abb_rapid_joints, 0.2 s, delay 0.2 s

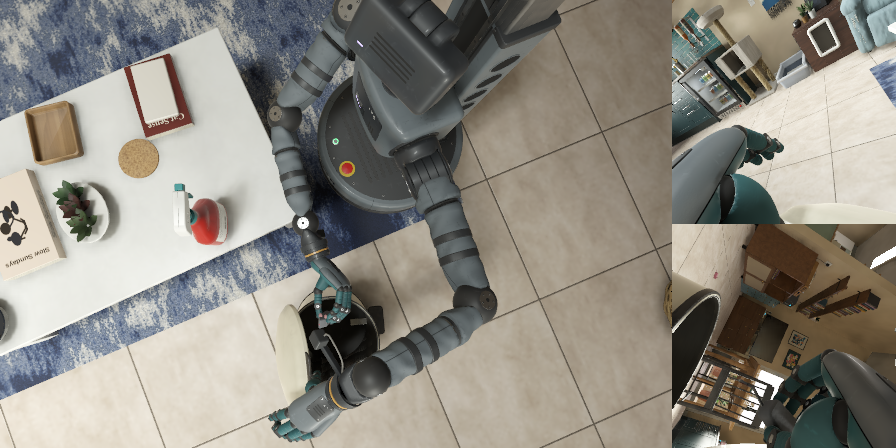R joints 63 -19 -86 65 -21 6 4, 368 391 469, 61 79 -12, -77 62 17, 19, tips 16 29 124, 21 64 125, 4 62 125, -12 57 121, -28 59 109. L joints -11 99 35 85 82 -62 22, 477 497 608, 29 3 -96, -90 -34 -28, 96, tips 15 12 123, 21 -106 124, 4 -106 125, -13 -107 122, -28 -104 102. Torso joints 168. Camera 311 259 1465, -4 -6 -100, -92 38 2
T_ROB_R: MoveAbsJ [62.6,-18.7,-86.5,64.7,-20.7,6.0,4.1], vmax, fine, tool0;
T_ROB_R: g_MoveTo 18.8;
T_ROB_R: Set_thumb [16.4,28.9,124.0];
T_ROB_R: Set_index [21.2,63.7,125.4];
T_ROB_R: Set_middle [4.0,61.6,125.1];
T_ROB_R: Set_ring [-11.9,57.1,120.9];
T_ROB_R: Set_little [-28.0,58.8,109.4];
T_ROB_L: MoveAbsJ [-11.5,98.9,34.5,85.2,82.3,-61.8,22.3], vmax, fine, tool0;
T_ROB_L: g_MoveTo 96.0;
T_ROB_L: Set_thumb [15.3,11.7,123.2];
T_ROB_L: Set_index [21.1,-105.7,124.2];
T_ROB_L: Set_middle [4.0,-106.2,125.3];
T_ROB_L: Set_ring [-12.5,-106.9,121.5];
T_ROB_L: Set_little [-28.1,-104.4,102.2];
Set_torso [167.7];

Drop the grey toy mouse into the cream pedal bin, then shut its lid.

T_ROB_R: MoveAbsJ [62.4,-18.7,-86.4,64.6,-20.8,6.2,3.9], vmax, fine, tool0;
T_ROB_R: g_MoveTo 27.8;
T_ROB_R: Set_thumb [15.8,22.1,123.8];
T_ROB_R: Set_index [21.3,70.8,125.4];
T_ROB_R: Set_middle [4.0,69.9,125.1];
T_ROB_R: Set_ring [-11.9,66.8,120.9];
T_ROB_R: Set_little [-27.5,67.1,109.4];
T_ROB_L: Set_thumb [15.2,11.8,123.2];
